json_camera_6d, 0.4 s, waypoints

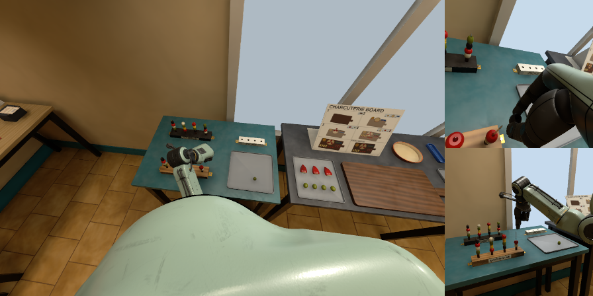R -108 60 855, -9 47 88, 73 -57 38, 5, tips 20 38 148, 22 71 150, 8 54 76, -14 51 67. Base. Camera 927, 0 -56 -83
{"arm": {"position": [-0.108, 0.060, 0.855], "rotation": [-0.679, -0.674, 0.293, 0.729, -0.569, 0.381], "gripper": 0.005, "thumb": [0.020, 0.038, 0.148], "index": [0.022, 0.071, 0.150], "middle": [0.008, 0.054, 0.076], "ring": [-0.014, 0.051, 0.067]}, "base": [0.000, 0.000, 0.000]}

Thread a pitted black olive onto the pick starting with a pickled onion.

{"arm": {"position": [-0.114, 0.061, 0.858], "rotation": [-0.679, -0.676, 0.287, 0.728, -0.568, 0.385], "gripper": 0.000, "thumb": [0.021, 0.050, 0.145], "index": [0.024, 0.059, 0.147], "middle": [0.008, 0.054, 0.076], "ring": [-0.014, 0.051, 0.067]}, "base": [0.000, 0.000, 0.000]}
